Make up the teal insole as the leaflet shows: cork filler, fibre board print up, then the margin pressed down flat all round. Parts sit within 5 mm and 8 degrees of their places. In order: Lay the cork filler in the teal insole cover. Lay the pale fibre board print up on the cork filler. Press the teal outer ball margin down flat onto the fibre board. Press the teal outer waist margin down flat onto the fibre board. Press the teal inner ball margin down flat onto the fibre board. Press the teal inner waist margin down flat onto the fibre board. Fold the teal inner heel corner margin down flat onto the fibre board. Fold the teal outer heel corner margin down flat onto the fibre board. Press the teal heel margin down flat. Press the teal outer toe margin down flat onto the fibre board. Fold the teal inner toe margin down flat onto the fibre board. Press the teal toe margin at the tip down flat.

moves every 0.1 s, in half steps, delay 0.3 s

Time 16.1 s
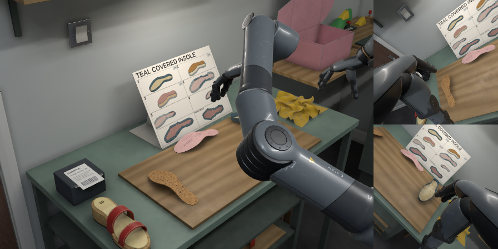C530 R631656583500600501417499556096t517487622i529606624m506607625r482607621e706674543 L537632517500600500583500444096t517513622i529394623m506393625r482393621e539610419

hold
B504500498
B515500491
B529500482
B543499474
R495506509 B553498469
B559498466
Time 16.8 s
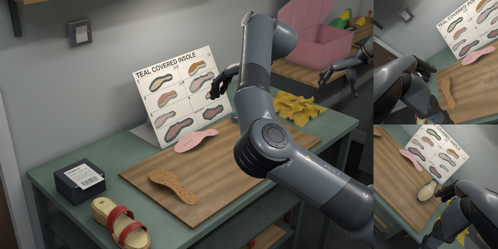C530 R631655585499600501418499558096t517487622i529606624m506607625r482607621e705674544 L536631520500600501582501443096t517513622i529394623m506393625r482393621e536610421

B560498466
L504498499 B557498467
B551498470
B541499478
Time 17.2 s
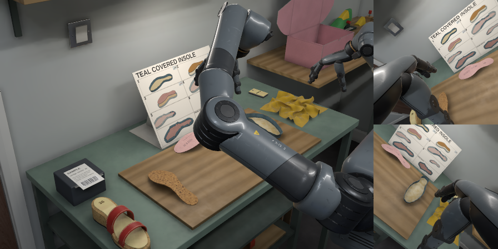C530 R626656601500600501424499565096t517487622i529606624m506607625r482607621e698675551 L525632545500600500576500435096t517513622i529394623m506393625r482393621e519610444

B528500486
R500496494 L501496492 B513500494
hold
hold
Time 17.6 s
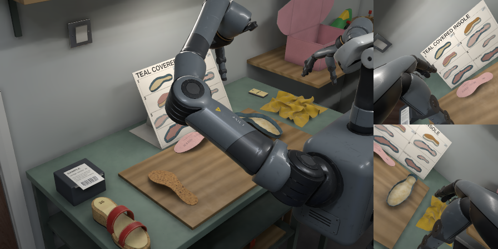C530 R623656616500600500430500571096t517487622i529606623m506607625r482607621e690674561 L518632569500600500571499429096t517513622i529394623m506393625r482393621e501610472

R503498497
hold
hold
L500500500
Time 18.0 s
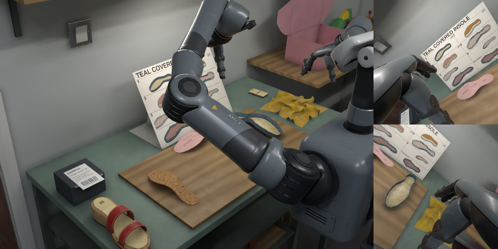C530 R624655615500600501430499571096t517487622i529606623m506607625r482607621e689674561 L519631568500600500570500429096t517513622i529394623m506393625r482393621e500610473

hold
hold
hold
R477508487498492499500t500501501i500499501m500498500r500498500e512482496 L486508486501496498500
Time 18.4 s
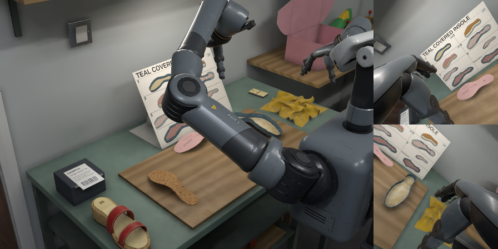C530 R623656615500600501430499571096t517487622i529606623m506607625r482607621e689674561 L519632568500600500570500429096t517513622i529394623m506393625r482393621e500610473

R451516471497484501500t500504501i500496501m500495500r500495500e515478495 L474516467501492498500
R425522454495476502500e502486505 L460524447503488497500
R408526443495472502500t500505502i500496501m500499500r500496500 L449530435504484495500
R400530442495468502500t500502501m500498500 L446532433504482495500
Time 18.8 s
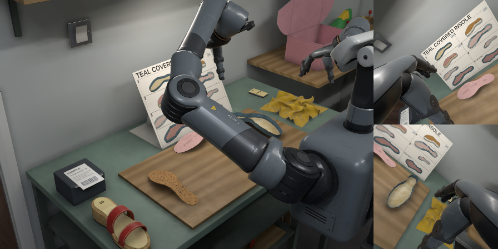C530 R619658613500600500426500567096t517489622i529604624m506605625r482604621e691672561 L516633566501600500572500431096t517513622i529394623m506393625r482393621e498611469

R400532442494468504500r500499500 L448532434503484497500
R402532441494468504500 L448534434503484497500
R401530440494468504500 L448532432501482496500
R399530439494468504500 L448532432502482494500
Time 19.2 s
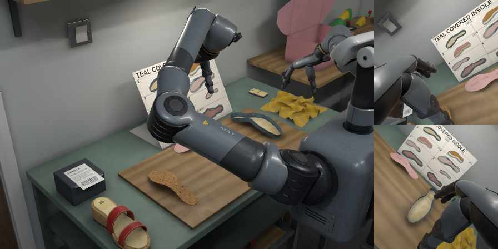C530 R598664601499600496413501549092t517492623i528600625m506602625r483601621e688669565 L505640552503600505580500440096t517513622i529394623m506393625r482393621e492615454

R398530441492468504500 L448534434502484494500
R400530442492468504500 L447534436503484497500
R402530443494468504500 L448532434503484497500
R401530440494466504500 L448532434504482495500
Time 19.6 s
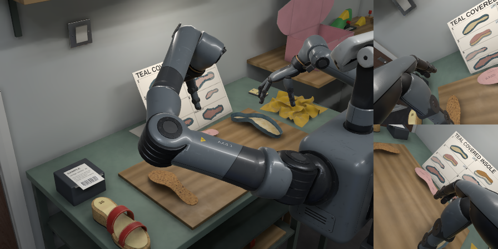C530 R577671587500600491404502527092t517492623i528600625m506601625r483601621e681662574 L494647537506600508587499451096t517513622i529394623m506393625r482393621e489619437

R399530439494466504500 L448532434502482494500
R398530441494468504500 L446534433501484496500
R396532441495468502500 L446534431503484497500
R398530441496468501500 L448532432504484495500
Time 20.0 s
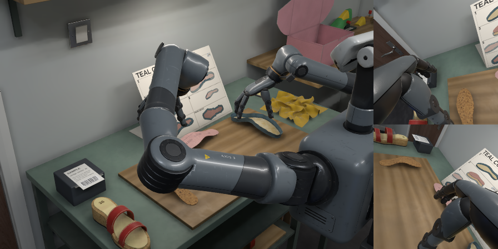C530 R556677575502599486400502503092t517492623i528600625m506601625r483601621e663662583 L483654523507599511593498462096t517513622i529394623m506393625r482393621e492622420

R399530439496468501500 L448532432504482495500
R397530439496468501500 L448532434504482495500
R396530441496468499500 L448532434503482497500
R398530441494468498500 L448532434503484497500
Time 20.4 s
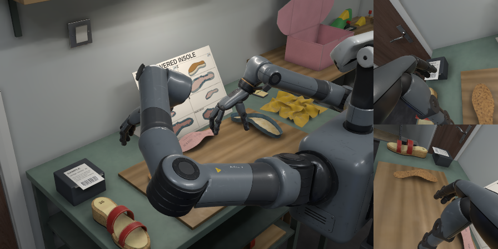C530 R534684562506598483402502479092t517492623i528600625m506601625r483601621e638669587 L471662508509598515597496474096t517513622i529394623m506393625r482393621e499622405

R399532439494468500500 L448534434504484495500
R397532439496468501500 L448532434504482495500
R396530441496468501500 L449532435503482497500
R396530441496468499500 L448532432503482497500
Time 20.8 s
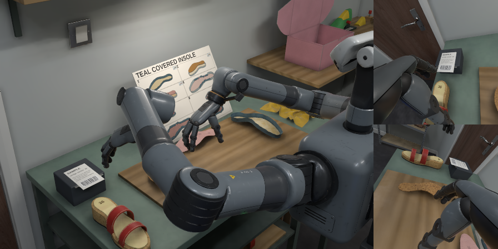C530 R515690551512597481409503459092t517492623i528600625m506601625r483601621e618670584 L462668496509598519599494485096t517513622i529394623m506393625r482393621e505621397

R400530442496470499500 L449532435503484497500
R418524451497474501500 L460526447503488497500
R443518464497482501500 L471518462503490497500
R471508481499490502500 L486508480
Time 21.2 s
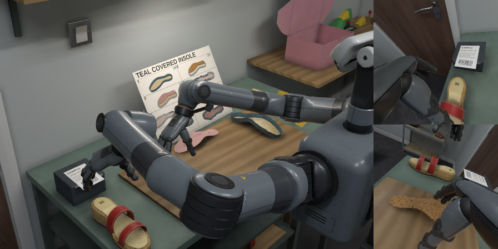C530 R491697537519596481423503436092t517492623i528600625m506601625r483601621e586666567 L449676480509597523600491499096t517513622i529394623m506393625r482393621e513618390

R491502495
hold
hold
R505516504t500502500i500498500m500497500r500497500
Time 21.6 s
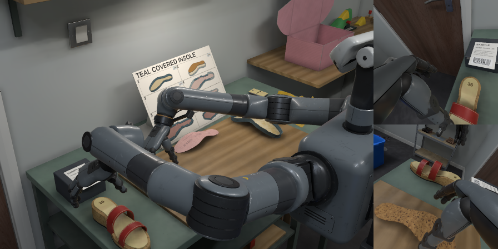C530 R483700532521596481429502430092t517492623i528600625m506601625r483601621e577661557 L445679474510596525599489503096t517513622i529394623m506393625r482393621e515618389

R510534508500502500500t500503501m500499500r500496500
R510546508t500516503i499491502m500495501
R505548504t500503500i500499500m500499500
R502536501t500514502i500493501m500495500
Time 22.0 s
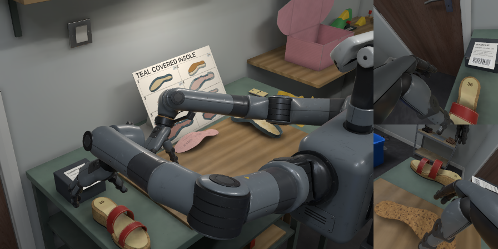C530 R484702533521596482429502430089t517494624i528599625m506600625r483599621e578662557 L445678474510596525599489503096t517513622i529394623m506393625r482393621e515618389

R500524500t501525500i499487501m500492500
R500512500t500495499i500503499m500499500
Rt500503499i500498500m500498500r500495500
R502504501500500500500t500497499i500498500r500495500
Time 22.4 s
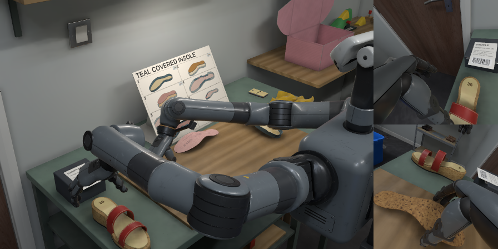C530 R485711534521596481428502430073t517505626i528593626m506596625r483597621e579667557 L445678475510596525599489503096t517513622i529394623m506393625r482393621e515618389

Rt500490498i500504499m500503500r500501500
Rr500502500
Rt500493499i500504499m500497500r500496500
Rt500505499i499494499m500489499r501490500
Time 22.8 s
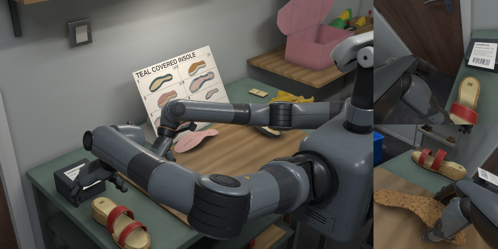C530 R485712534519596481428501430066t517509625i527590626m506593625r483595621e579668557 L445678474510596525599489503096t517513622i529394623m506393625r482393621e515618389

Rt500510500i499489500m500489500r501487500
Rt500509500i499489500m500488500r501487501
Rt500510500i499488500m500488500r501487500
Rt500501500i499493500m500495500r501489500
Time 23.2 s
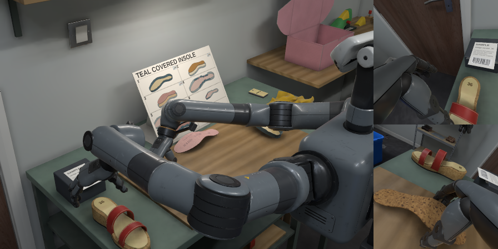C530 R485712534519596481428501430071t517503624i528591625m506588624r483591620e579668557 L445678474510596525599489503096t517513622i529394623m506393625r482393621e515618389

Ri500501500m500502500r500496500
Rt500505500i500501500m500503500r500501500
Rr500501500
Rt500507500i500497500m500498500r500499500
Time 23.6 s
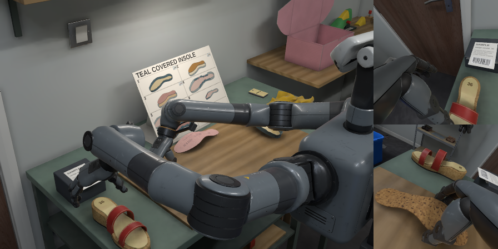C530 R485712534519596481428501430057t517506624i527582625m506579625r485578621e579668557 L445678474510596525599489503096t517513622i529394623m506393625r482393621e515618389

Ri500495500m500497500
Ri500494500
Rt500506500m500498500
hold
R502498501
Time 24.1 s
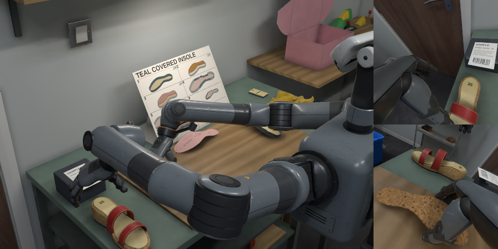C530 R485712534520596481428501430055t517509624i527583625m506579625r485579621e579668557 L445678474510596525599489503096t517513622i529394623m506393625r482393621e515618389

R501474503
R501444503
R508416507500504500500e507468526 L500498500
R519402518500510500500 Le498504499
R536426536502530501500
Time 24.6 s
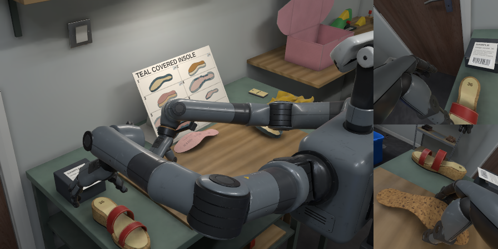C530 R485710534520596481428501430054t517509624i527582625m506578625r485578621e580667558 L445679475510596525599489503096t517513622i529394623m506393625r482393621e515618389

R550462550504550499500
R563490561504560499500
R568500563504562501500
R570502564504562501500
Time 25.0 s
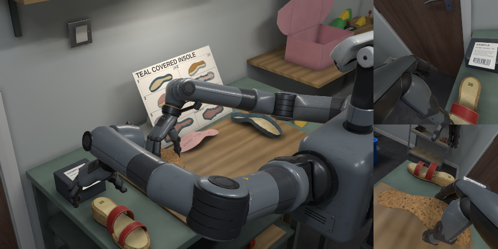C530 R489692538517597480421502438054t516509624i527582625m506578625r485578621e585663567 L445678474510596525599489503096t517513622i529394623m506393625r482393621e514618389

R568500563504562501500
R567500563504562501500
R568502565504562501500
R568502565504562499500
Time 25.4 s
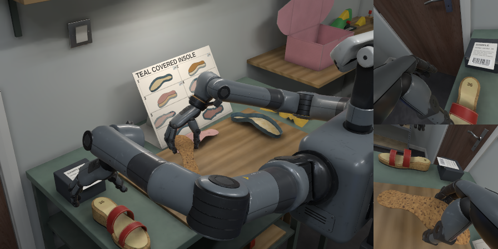C530 R502691552506597479402502480054t516509624i527582625m506578625r485578621e608670580 L445678475510596525599489503096t517513622i529394623m506393625r482393621e514618389

R568502565504562499500
R566502565504562499500
R565502566504564499500t502506500
R565502566505564498500
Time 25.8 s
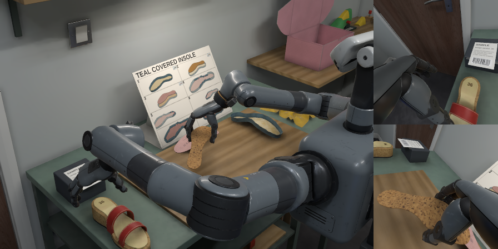C530 R517691566495598481404500527054t516509624i527582625m506578625r485578621e628673585 L445678475510596525599489503096t517513622i529394623m506393625r482393621e514618389

R565502566504562495500
R565502566502562494500
R564502568503564492500e523490502
R563502566503564492500
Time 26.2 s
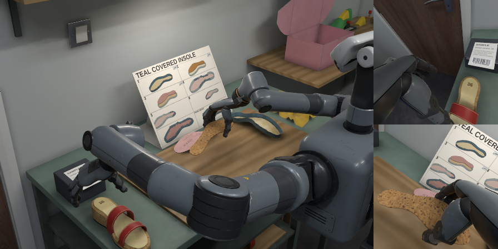C530 R531691580486598489427497568054t517510624i527582625m506578625r485578621e641674585 L445678474510596525599489503096t517513622i529394623m506393625r482393621e514618389

R563502566503562492500
R564502568503562492500
R564502568503564492500
R564502568501564492500e500484506
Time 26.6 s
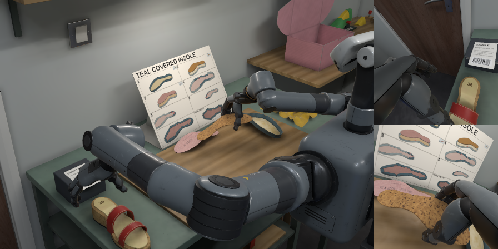C530 R545691595486599497465498594054t518510624i527582625m506578625r485578621e647672585 L445678474510596525599489503096t517513622i529394623m506393625r482393621e514618389

R563504568501564492500e503458514
R564502568503564492500e506440517
R563500566503562492500e507438515
R553500553502552494500e502446511
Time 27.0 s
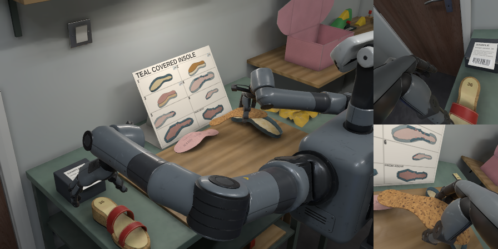C530 R559691609490599504511497599054t518510624i527582625m506578625r485578621e649671585 L445678474510596525599489503096t517513622i529394623m506393625r482393621e514618389

R539500540501538496500t500506500e501450509
R521500523501520498500e498468506
hold
hold
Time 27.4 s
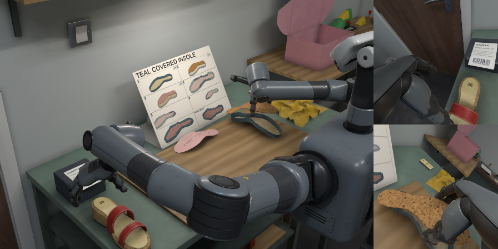C530 R572692623497600509553494585054t518510624i527582625m506578625r485578621e650659588 L445678475510596525599489503096t517513622i529394623m506393625r482393621e514618389

hold
R502510494499500497500
R503520491498500495500e497496501
R502528490498500495500e499486502
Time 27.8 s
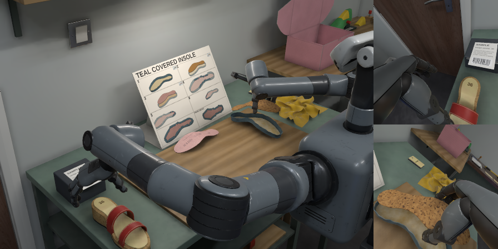C530 R575692626498600509560494580054t517510624i527582625m506578625r485578621e650655589 L445678474510596525599489503096t517513622i529394623m506393625r482393621e514618389

R502530494e499484502
R501524498e502488501
R502516501e502490501
R500508500
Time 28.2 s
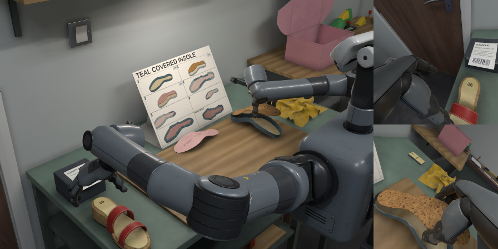C530 R575696624501600508560493580054t517510624i527582625m506578625r485578621e650654589 L445678475510596525599489503096t517513622i529394623m506393625r482393621e514618389

hold
hold
hold
Rt500503500i500498500
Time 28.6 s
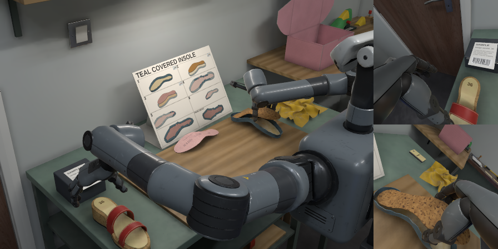C530 R575699624501600508560493580054t517510624i527582625m506578625r485578621e650652589 L445678475510596525599489503096t517513622i529394623m506393625r482393621e514618389

Rt499500500i500499500
Rt500499500i500501500m500501500r500501500
Rt500498500i500502500m500502500r500502500
Rt501498500i500503500m500503500r500503500
Rt500497500i500503500m500504500r500504500
Rt500492500i501508500m500513500r499512500
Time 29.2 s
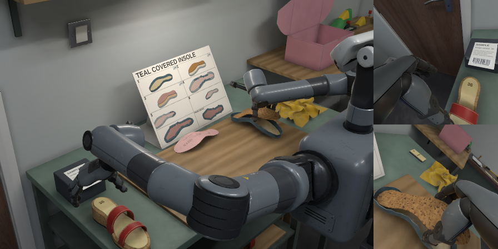C530 R575699624501600508560493580056t516508624i527583625m506578625r485578621e650652589 L445678475510596525599489503096t517513622i529394623m506393625r482393621e514618389

Rt500489500i501511500m500516500r499515500
Rt500492500r499513500
hold
hold
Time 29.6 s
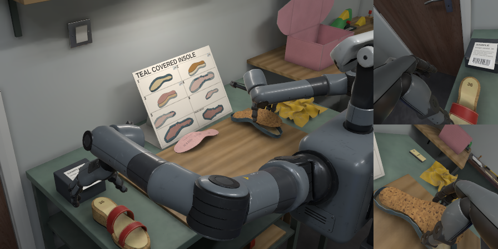C530 R575699624501600508560493580069t517503624i527590625m506587625r484587621e650652589 L445678475510596525599489503096t517513622i529394623m506393625r482393621e514618389

hold
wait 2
R476494489499486497500t500496500i500504500m500504500r500504500e483482505
R448486479498470495500e472474507
R421478467496454492500m500504500
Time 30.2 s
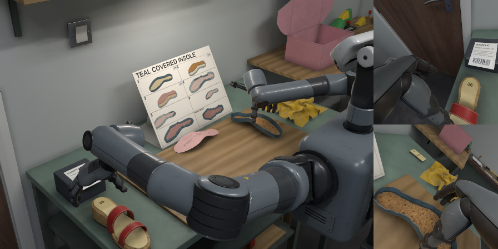C530 R575699624501600508560493580083t517496624i528596625m506596625r483596621e650652589 L445678475510596525599489503096t517513622i529394623m506393625r482393621e514618389

R403476458495444490500
R393476454495438490500
R393478454495436490500
R394486453497436490500e439494499
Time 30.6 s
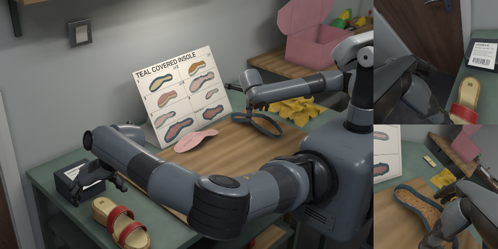C530 R563696619504600506537492592091t517493624i528600625m506600625r483600621e641649590 L445678474510596525599489503096t517513622i529394623m506393625r482393621e514618389

R394498453499438491500e436494496
R394512453501438492500e439498493
R394522453503436491500e438516488
R394526453503436491500
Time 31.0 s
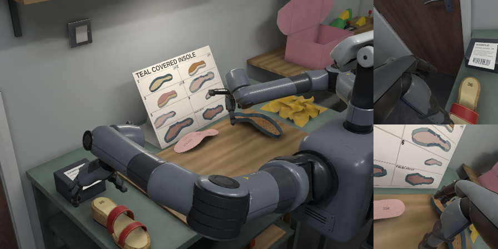C530 R543693610510599507497494600092t517493623i528600625m506601625r483600621e630648590 L445678475510596525599489503096t517513622i529394623m506393625r482393621e514618389

R398528452503438492500
R416522461502450494500
R440516472501464496500
R469508486501482498500
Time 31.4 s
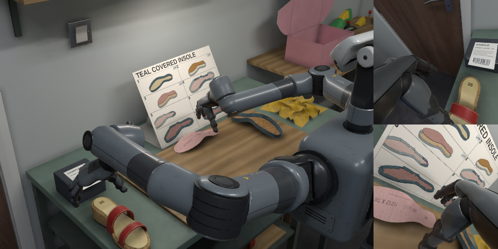C530 R520696600514598514451494587092t517493623i528600625m506601625r483600621e616650588 L445678475510596525599489503096t517513622i529394623m506393625r482393621e514618389

R491504497499494502500
hold
hold
R504516499t500503500i500498500m500498500r500497500
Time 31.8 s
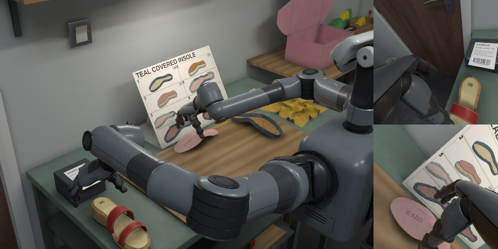C530 R506700594514597519429496570092t517493623i528600625m506601625r483600621e607652584 L445678474510596525599489503096t517513622i529394623m506393625r482393621e514618389

R507534498501500503500t500504501m500499500r500496500
R507546498t500517503i499492502m500496500e508516501
R504548499t500502500i500498500e503514499
R502536501t500511501i500494501m500496500
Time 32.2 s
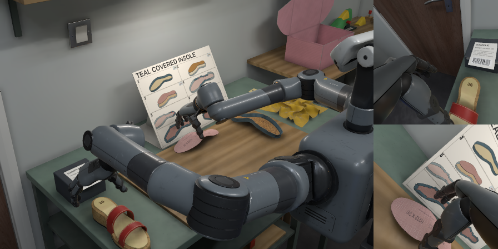C530 R506701594513597519429496570091t517493624i528600625m506601625r483600621e608653585 L445678474510596525599489503096t517513622i529394623m506393625r482393621e514618389

R500524500t500492498i500503499m500499500
R500510500t500502500i500499500m500498500
Rt501514500i500492501m500494500
Rt500498500i500502500m500499500
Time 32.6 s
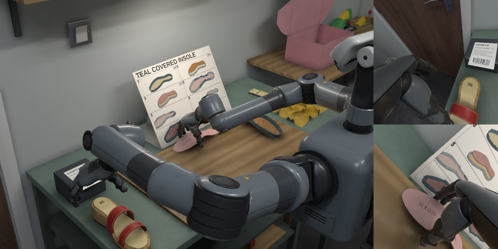C530 R507710594512597520429495570077t517502625i528594626m506597625r483597621e609656584 L445678475510596525599489503096t517513622i529394623m506393625r482393621e514618389

Rt500492499i500504499m500502500
Rt500487498
Rt500494499
Rt500501499i500498499m500494499r500495500
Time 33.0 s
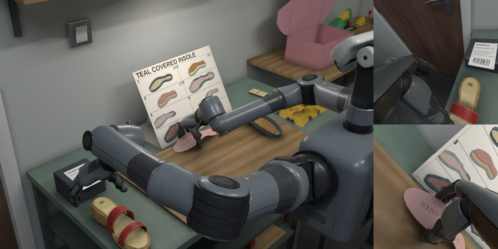C530 R507711594512597520429494570068t517508625i528592626m506593625r483597621e609657584 L445678474510596525599489503096t517513622i529394623m506393625r482393621e514618389

Rt500509500i499492500m500488500r501489500
Rt500511500i499489500m500488500r501488500
Rt500511500i499488500m500488500r501488500
Rt500510500i499489500m500488500r501488500
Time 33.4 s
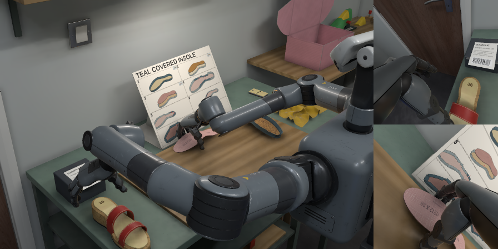C530 R507712594512597520429494570082t517497624i528596625m506595625r483596621e609657584 L445678474510596525599489503096t517513622i529394623m506393625r482393621e514618389

Rt500499500i500501500m500501500r500497500
Rt501503500i500501500m500503500
Rt501504500i500499500
Rt501507500i500496500m500499500r500499500
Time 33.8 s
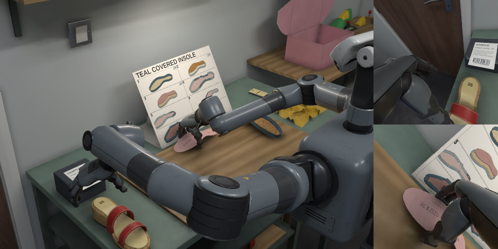C530 R507712594512597520429494570059t516507624i527585625m506579625r484580621e609657584 L445678474510596525599489503096t517513622i529394623m506393625r482393621e514618389

Ri500494500m500498500
Rm500497500r500497500
Rt500506500i500494500
Rr500498500
R500490500 L510500508500502500500
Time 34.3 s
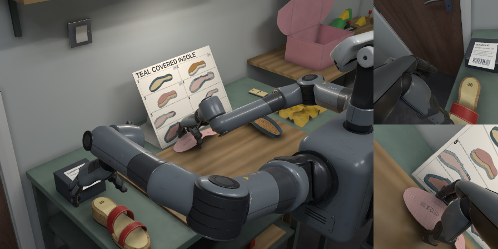C530 R507712594512597520429494570059t517508624i527586625m506581625r485579621e609657584 L445678474510596525599489503096t517513622i529394623m506393625r482393621e514618389

R500466500 L528500527500508500500
R504440501 L550500548500518500500
R511418504 L571498568500524500500
R525416507498492499500 L581500581500528500500
R545440512496474501500e568466523 L586500585500530500500
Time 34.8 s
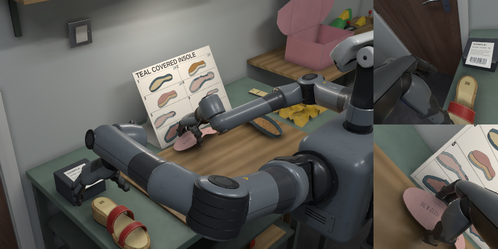C530 R507709594512597520429494570058t516508624i527585625m506579625r485577621e609655585 L448679477510596524599489500096t517513622i529394623m506393625r482393621e514618389

R561468518493458502500e604472525 L587500583500530500500
R577488522492452504500e621478519 L586498585500530500500e460516539
R587500523490450503500 L586498585500530500500
R589502524490450503500 L584498584500530500500
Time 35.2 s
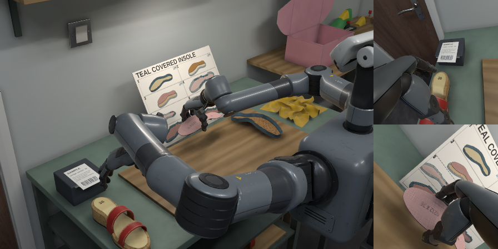C530 R512693595510598519423495564057t516508624i527585625m506579625r485577621e617649588 L464679493515596522598489481096t517513622i529394623m506393625r482393621e509620393

R587504523490450503500 L586504580500530500500
R586502527490450503500 L587500583500530500500
R585502531489450502500 L585500582500530500500
R581502534489450500500 L584500584500530500500
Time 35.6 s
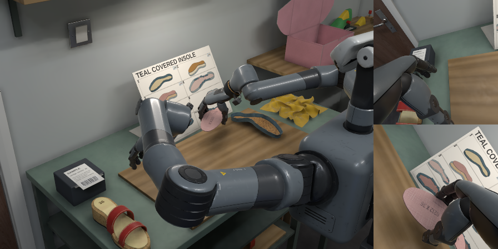C530 R530692600501599516405496532057t516508624i527585625m506579625r485577621e643644590 L482679512519597517591489459096t517513622i529394623m506393625r482393621e499623404

R576502536490450498500 L584500584501530498500
R573502539491450497500 L584500584503530499500
R570502541491450497500 L584500584502530501500
R570502543491450497500 L584500584500528500500
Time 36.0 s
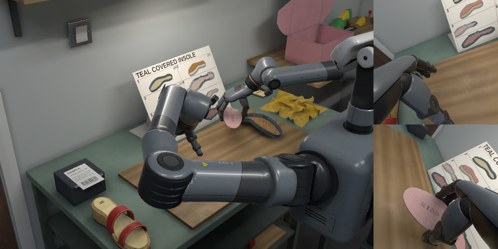C530 R548692606495599509400496495057t516508624i527585625m506579625r485577621e661637586 L501679530522597512579489440096t517513622i529394623m506393625r482393621e490627421

R570502543491448497500e485508507 L584500584500528500500
R570502543491448495500 L586500585502530501500
R561500537491454495500 L579500576503528499500
R549502529492464497500 L560500558503522499500
